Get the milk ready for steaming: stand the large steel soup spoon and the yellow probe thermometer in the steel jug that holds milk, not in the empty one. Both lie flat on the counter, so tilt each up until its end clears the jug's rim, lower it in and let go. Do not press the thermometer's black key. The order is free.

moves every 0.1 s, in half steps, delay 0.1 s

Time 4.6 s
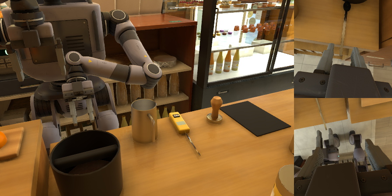C528 R429552387500600500406500465094e358507390 L448595393524571433406499466040e500578451

L505532489
L503532490500500500482
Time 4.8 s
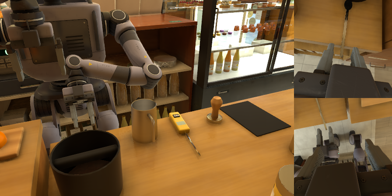C528 R429552387500600500406500465094e358507390 L449599392525571434406500465040e500579452

L504524493
L502516497
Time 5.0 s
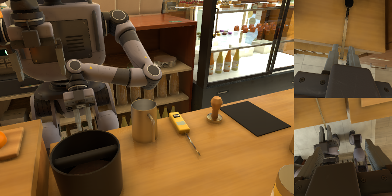C528 R429552387500600500406500465094e358507390 L450602391525571434406500465022e501580453

hold
L501502498
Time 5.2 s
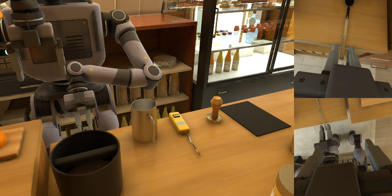C528 R429552387500600500406500465094e358507390 L450603391525571434406500465022e501581454

L501500498500500500478
L500500500
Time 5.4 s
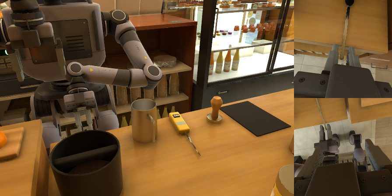C528 R429552387500600500406500465094e358507390 L450603391525571434406500465009e501581454

hold
hold
hold
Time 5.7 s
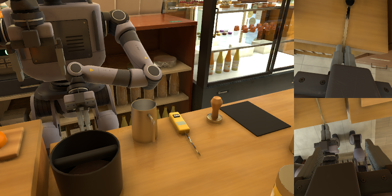C528 R429552387500600500406500465094e358507390 L450603391525571434406500465007e501581454

hold
L508470507508500502500e508484491
L519440514516502505500e517470484
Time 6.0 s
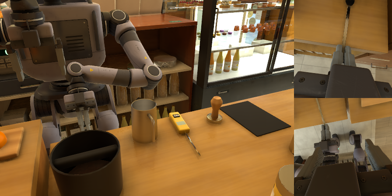C528 R429552387500600500406500465094e358507390 L450603391525571434406500465007e501581454

L529420518521504508500e524462484
L535410519525508508500e530446481
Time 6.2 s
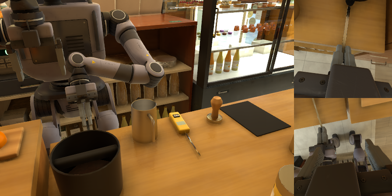C528 R429552387500600500406500465094e358507390 L452595393522576439406500466007e502578452

L541406518528512508500e546418479
L546406516531516507500e559396484
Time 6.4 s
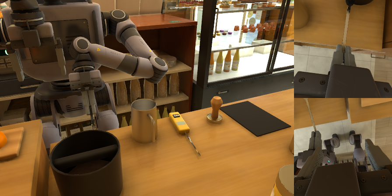C528 R429552387500600500406500465094e358507390 L456585395517582446405500470007e506572450

L550412514531520507500e562388498
L552416511529522506500e558388512
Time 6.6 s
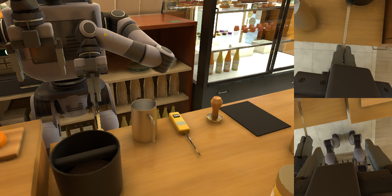C528 R429552387500600500406500465094e358507390 L461575397511589455403500476007e512562449

L551422508528524503500e549392520
L552430503528526503500e538398523
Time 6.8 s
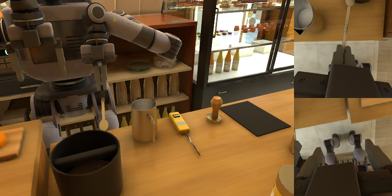C528 R429552387500600500406500465094e358507390 L467566398506593464401500485007e518550450

Re502502501 L548440499527528502500e524416519
L546444498523528500500e511428513
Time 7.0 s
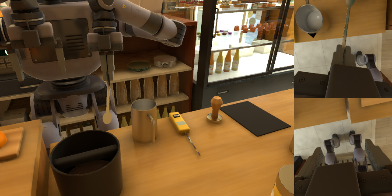C528 R429552387500600500406500465094e358507389 L472559398501596474400500495007e522538452

L545450495523528497500e504434512
L545456492523530497500e496436507
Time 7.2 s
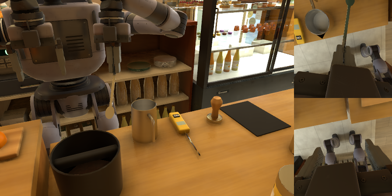C528 R429552387500600500406500465094e358507390 L477553398499598482400500506007e524530454

L544462489522530495500e487442499
L541466490520532494500e482444496
